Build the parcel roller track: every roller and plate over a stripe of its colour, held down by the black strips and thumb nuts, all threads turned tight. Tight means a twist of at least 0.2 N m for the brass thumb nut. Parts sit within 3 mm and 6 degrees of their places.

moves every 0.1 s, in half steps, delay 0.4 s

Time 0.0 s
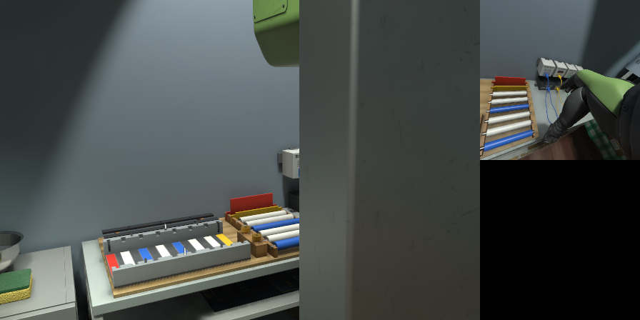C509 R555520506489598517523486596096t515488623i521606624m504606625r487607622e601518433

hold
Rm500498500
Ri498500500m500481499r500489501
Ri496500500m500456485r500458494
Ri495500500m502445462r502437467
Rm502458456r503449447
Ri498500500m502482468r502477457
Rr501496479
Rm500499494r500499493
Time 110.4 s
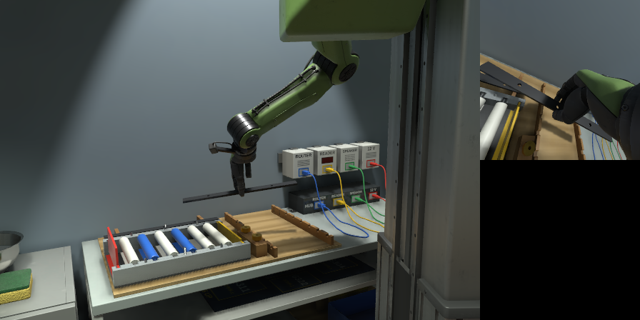C509 R499562531507599512490488599017t514529624i523561626m506562625r490542556e558476509

hold
B499500501
B491500510
B476499526
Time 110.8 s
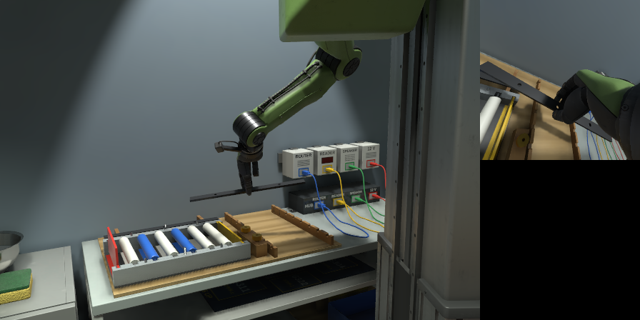C509 R502561530508599513492488599017t514529624i523561626m506562625r490542556e560474510

R503498499 B461498543
R507496498 B452498551
R507496498 B451498551
B459498545
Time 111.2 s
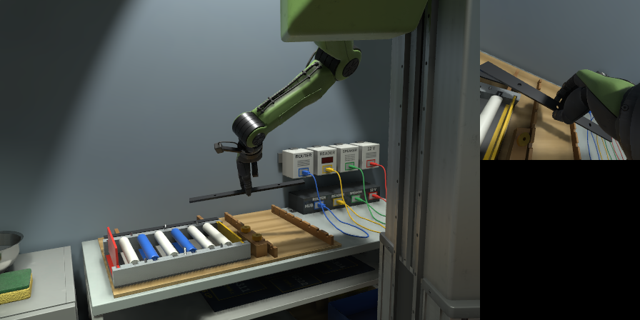C509 R501561529508599513490488599017t514529624i523561626m506562625r490542556e561474510

B473499531
B489500512
R494504500 B499500508
B502500520
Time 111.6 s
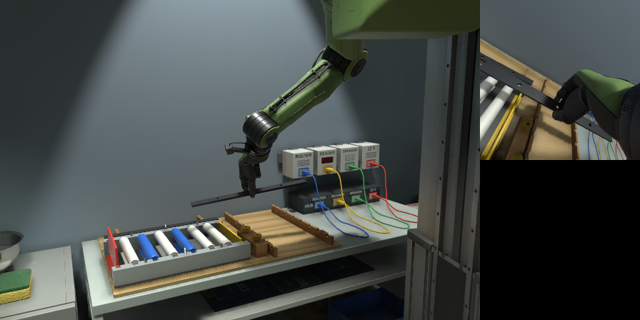C509 R504561522506599514475488596017t514529624i523561626m506562625r490542556e564474512

R499498497 B502500537
B501500550
R499500497 B500500560
B500500567
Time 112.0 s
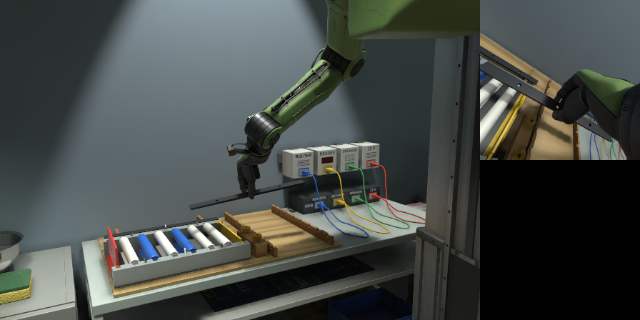C509 R502561519505599514470488595017t514529624i523561626m506562625r490542556e564474513

B500500571
R499498497 B500500572
B500500571
B500500566
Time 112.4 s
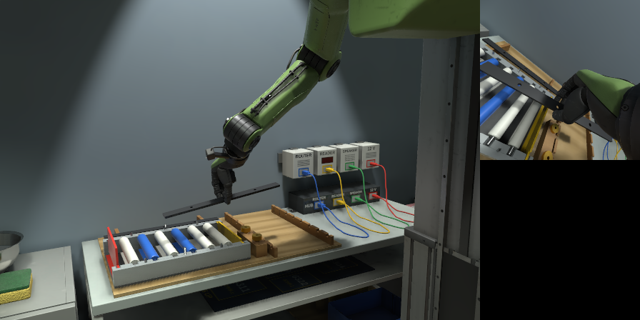C509 R483561506503599515456488589017t514529624i523561626m506562625r490542556e548474510

B500500558
R502500501 B501500547
B501500535
B500500520
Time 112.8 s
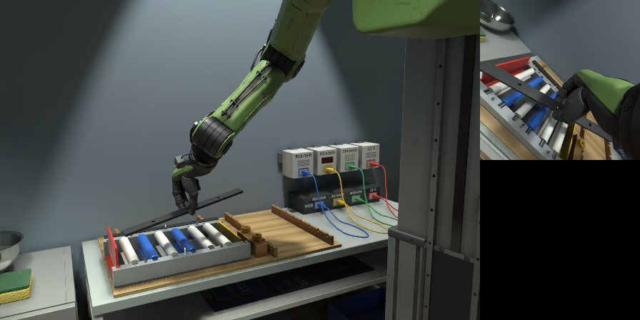C509 R463561484500599515437488577017t514529624i523561626m506562625r490542556e525474502

R501500503
hold
hold
hold
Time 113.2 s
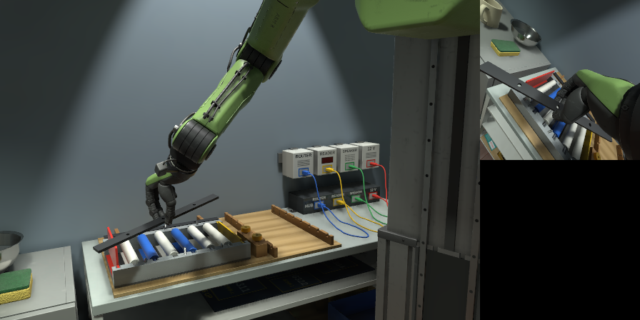C509 R453561468498599515428488568017t514529624i523561626m506562625r490542556e510474494

R501500498
hold
hold
R507508505497506501500
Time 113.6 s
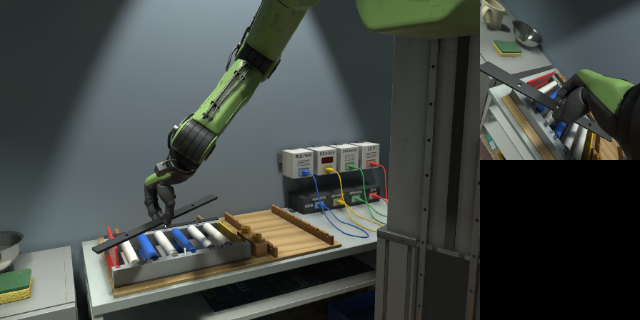C509 R453561469498599515428488568017t514529624i523561626m506562625r490542556e509474493

R512518508496514501500
R521532514493522502500
R529544519492532504500
R537550521492536506500
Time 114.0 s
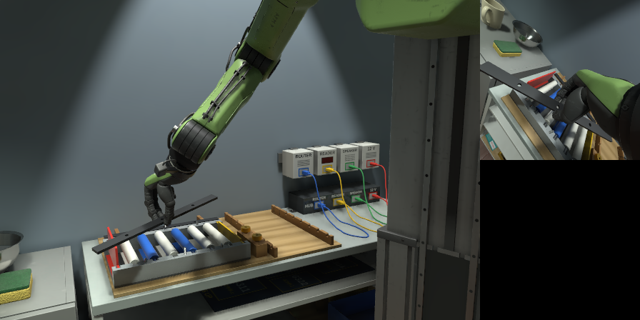C509 R453561469498599515428488568017t514529624i523561626m506562625r490542556e509474493

R538550520492534506500
R531540515494526504500
R521526507497518501500
R510512501
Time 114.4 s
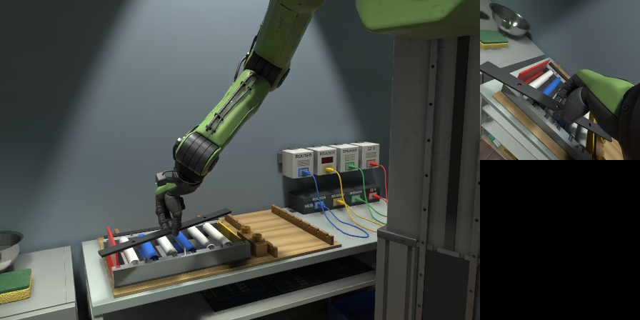C509 R458570472498599510443491582017t514529624i523561626m506562625r490542556e514480491

R503502499500502500500
Rt503519493m500492497r500501500
hold
hold
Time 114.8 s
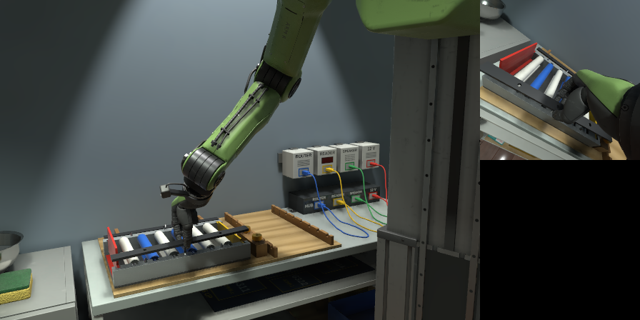C509 R464577475497600506458493591017t514529624i523561626m506562625r490542556e520486488

R500500500
hold
hold
R500502500
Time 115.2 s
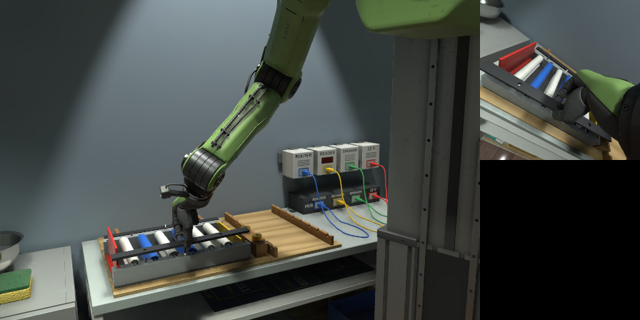C509 R464577475497600506459493591017t515530624i523561626m507562625r490543556e520486487

R502504501497502501500
R502506501
R502510501497502501500
R500512500
R500514500498502499500
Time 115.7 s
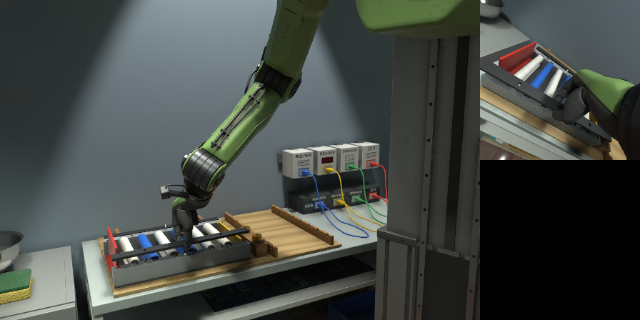C509 R464578475497600506459493591017t515530624i523561626m507562625r490543556e520486487

R500514500
R500512500498500499500
R500510500
R500506500498500499500
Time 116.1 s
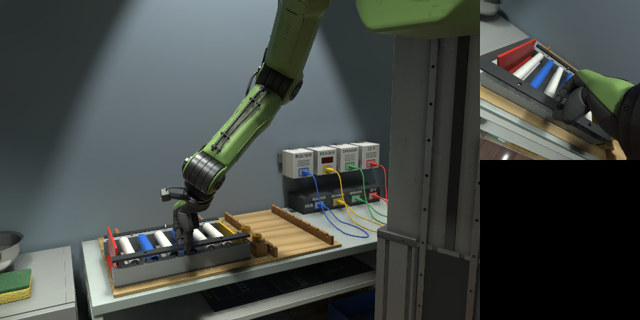C509 R464581475497600504460495592017t515530624i523561626m507562625r490543556e521488486

hold
R502502501
hold
hold
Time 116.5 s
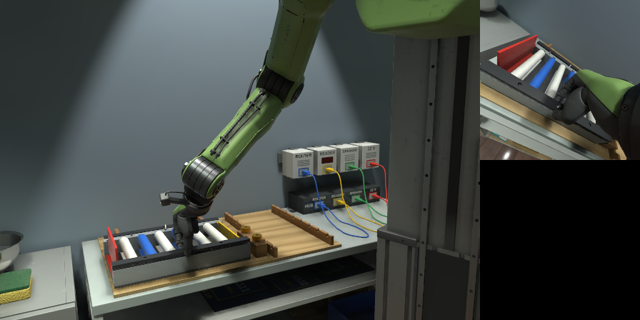C509 R464583475497600503460496592017t515530624i523561626m507562625r490543556e521489485

hold
R502504501t501509498i500495498m499496498
R500506500t499500500i500499500m500499500
R502506501t500499500i500502500m500502500
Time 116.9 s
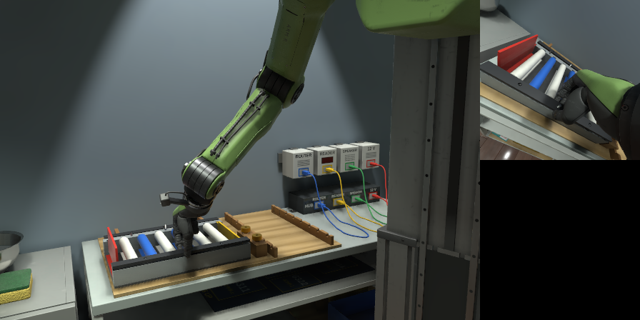C509 R464583475497600503460497592017t515530624i523561626m507562625r490543556e522489485

Rt500498499i500503500m500503500
Rt500497500i500505500m500505501
Rm500505501
R502496501i500504500
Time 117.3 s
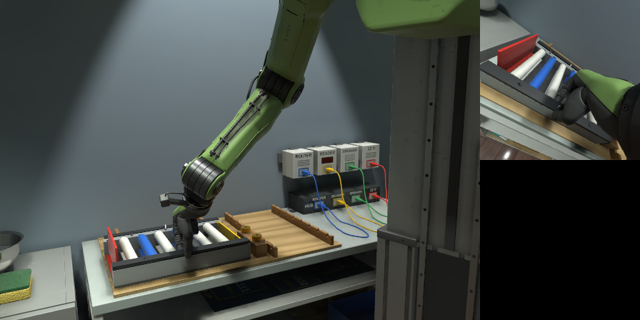C509 R464583475498600503460497592019t514528624i523561626m507562625r490543556e521489485

R502486501502500501500t501501500m499505501
R499472502506500502500i500501500m499504501
R500462500506500502500i500501500r500500501
R499462497505498504500i500501500m500500499r500498505
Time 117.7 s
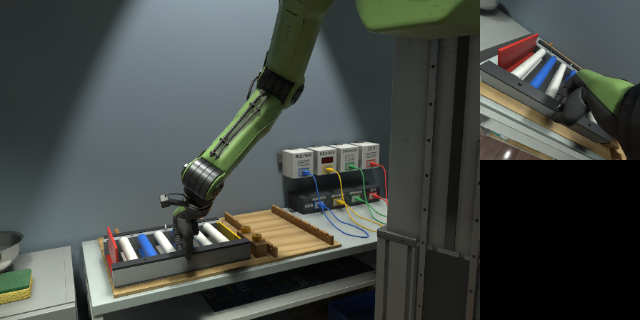C509 R464583475498600502460497592025t514525624i523565626m507564625r490543556e522490485

R501470496504498501500m500499500r500499505
R501484498i501500500m500499500r500499505
Rr500499505
Rr500499505
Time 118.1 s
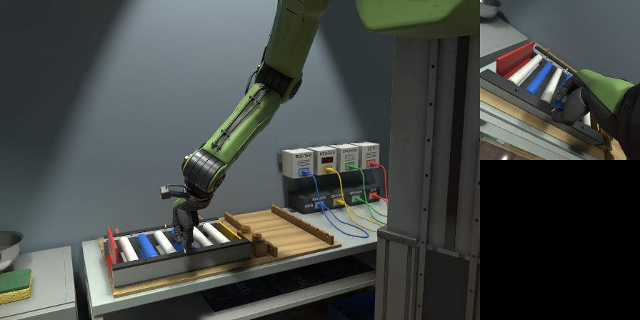C509 R464577475496600506460493592027t515526624i523568626m506569626r490543556e521486487

R500500500500500500500
hold
B500500499
B500500491
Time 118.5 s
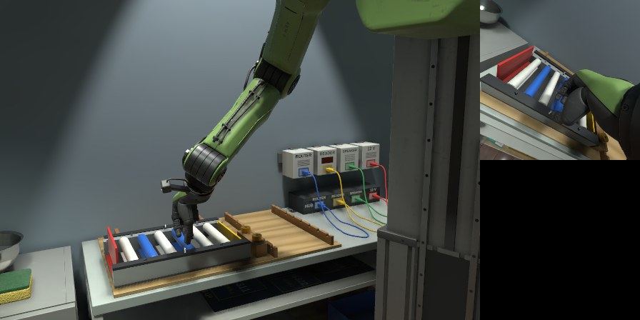C509 R464574475495600507459491591026t515526624i524568626m506568626r490541563e520484489

B500500476
B500500460
R503500503 B500500448
R503500503500502500500 B500500438
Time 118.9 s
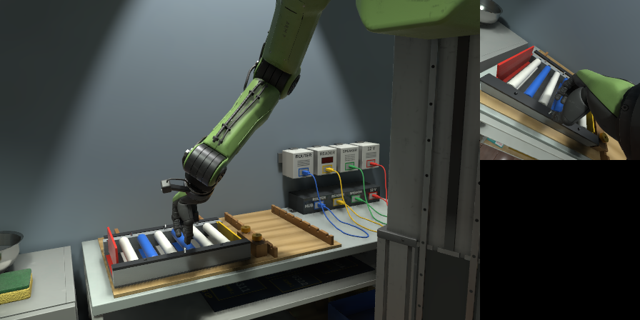C509 R464574475495600507460491591026t515526624i524568626m506568626r490541566e520484489

B500500432
B500500429
B500500431
B500500435
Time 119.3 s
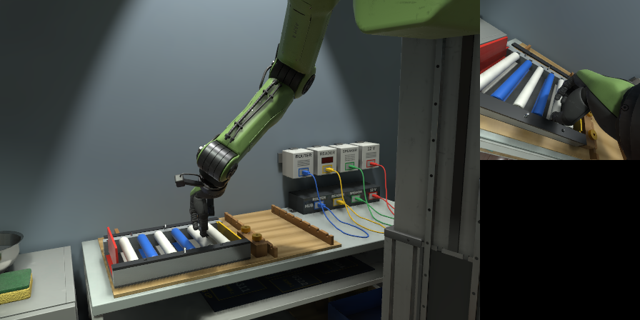C509 R475574489496600508472491596026t515526624i524568626m506568626r490541566e530484494

B500500444
B500500456
B500500469
B500500484
